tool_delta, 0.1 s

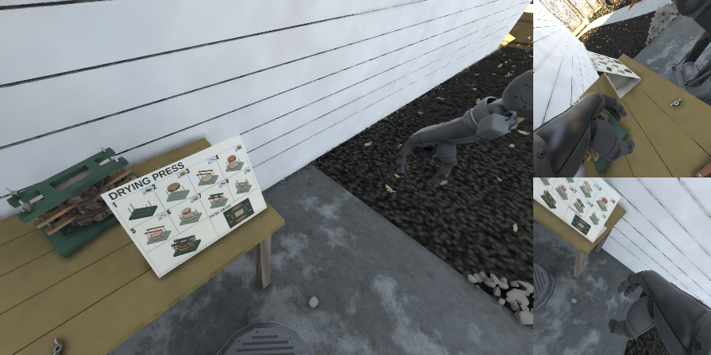R 354 348 342, 13 98 -17, -59 21 78, 54, tips 15 12 124, 24 81 126, 6 81 126, -10 40 66, -21 39 60. L -668 416 127, 0 100 0, -86 0 -50, 45, tips 15 -17 124, 23 -77 125, 6 -77 125, -10 -40 66, -21 -39 60. Base. Camera 685, 0 73 68, 100 0 0

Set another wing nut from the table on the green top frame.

R500500500500500500500t500500500i500500500m500500500l500500500 L525485534500500500504t500503500i500498500m500498500l500500500 B500500500
